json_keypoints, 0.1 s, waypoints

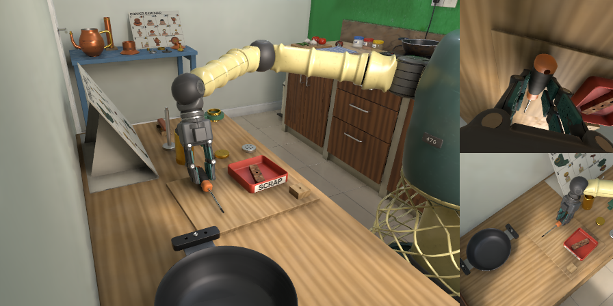R 837 -183 48, -1 36 -93, -100 -1 1, 33. Base. Camera 1088 576 531, -36 -81 -46, -92 40 0
{"arm": {"points": [838.5, -226.6, 160.2, 863.5, -182.8, 48.2, 810.8, -183.3, 48.6]}, "base": [0.0, 0.0, 0.000]}

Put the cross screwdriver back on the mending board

{"arm": {"points": [837.2, -225.9, 156.0, 846.6, -182.8, 44.0, 826.6, -183.0, 44.0]}, "base": [-0.2, 0.0, 0.000]}
